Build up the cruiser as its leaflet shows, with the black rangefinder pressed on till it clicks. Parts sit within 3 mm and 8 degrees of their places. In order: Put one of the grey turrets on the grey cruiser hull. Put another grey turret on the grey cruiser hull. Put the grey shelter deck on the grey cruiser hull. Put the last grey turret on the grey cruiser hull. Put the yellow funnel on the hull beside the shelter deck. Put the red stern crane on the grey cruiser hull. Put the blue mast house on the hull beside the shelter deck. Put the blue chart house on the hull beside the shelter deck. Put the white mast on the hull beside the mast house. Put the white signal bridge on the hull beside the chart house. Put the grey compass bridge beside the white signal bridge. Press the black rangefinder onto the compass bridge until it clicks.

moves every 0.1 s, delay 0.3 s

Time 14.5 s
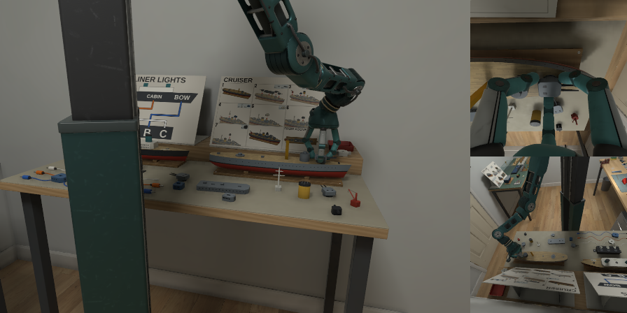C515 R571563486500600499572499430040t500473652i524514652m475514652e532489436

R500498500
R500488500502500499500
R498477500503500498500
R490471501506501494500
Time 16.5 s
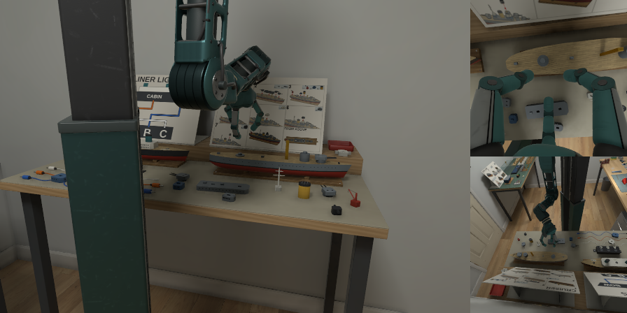C515 R501543486506592540565527429055t500464652i531518652m469518652e485505389

R449527491494501508500
R452533492490501506500
R460538494483501502500
R470541496477502497500
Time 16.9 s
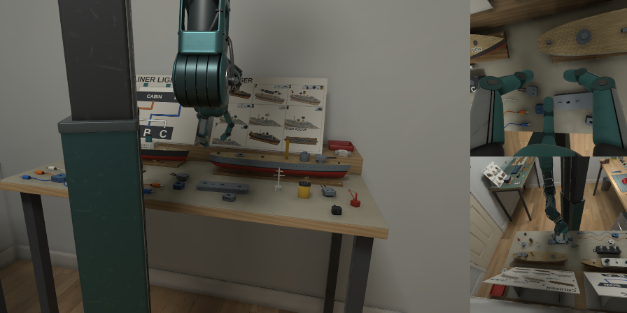C515 R477551482495592538561533428055t500464652i531518652m469518652e491504382

R482535499479502495500
R492526500484501495500
R497514500490501497500
hold
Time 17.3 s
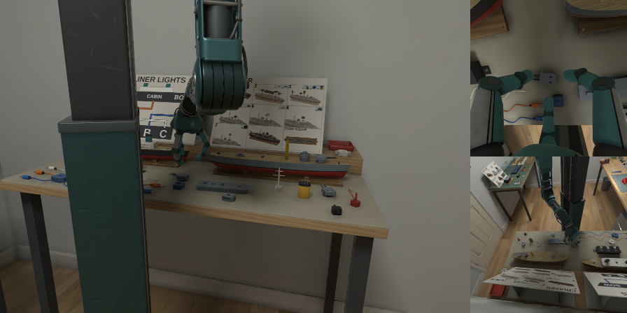C515 R462568479496599512559512420055t500464652i531518652m469518652e493507397

R501500499
hold
hold
R500503500
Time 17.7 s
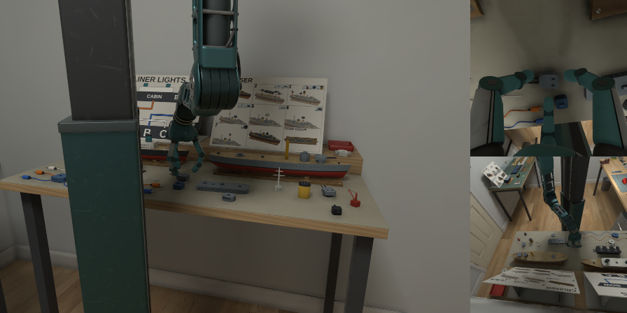C515 R461573479500600500558500419055t500464652i531518652m469518652e491507402

R500506500
R500508500
R500508500
R500508500
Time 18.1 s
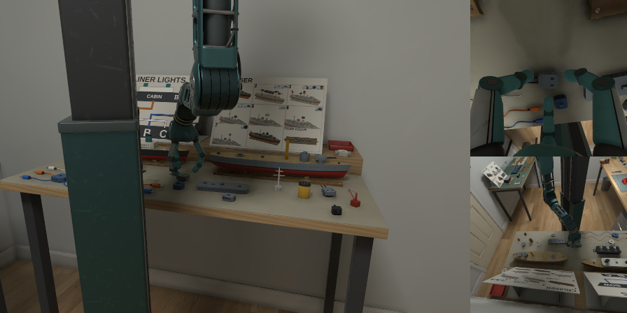C515 R461574479500600500558500419055t500464652i531518652m469518652e491507402

R500507500
R500505500
hold
hold
